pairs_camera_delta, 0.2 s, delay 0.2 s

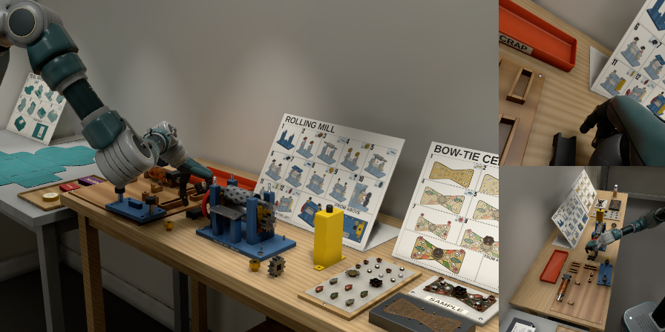R -147 96 1743, -1 96 29, 91 -11 41, 32, tips 15 14 125, 14 79 125, 6 44 74, -10 40 66, -21 39 60. Base. Camera 648, 0 -96 -29

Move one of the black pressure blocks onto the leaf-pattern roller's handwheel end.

position x=-1 y=+1 z=+1 rotation rx=-0.8 ry=+47.6 rz=+14.0 grip=+1 thumb thumb_x=-1 thumb_y=+0 thumb_z=+0 index index_x=+0 index_y=+0 index_z=+0 middle middle_x=+0 middle_y=+0 middle_z=+0 ring ring_x=+0 ring_y=+0 ring_z=+0 little little_x=+0 little_y=+0 little_z=+0 | base forward=+0 left=+0 turn_left=+0.0
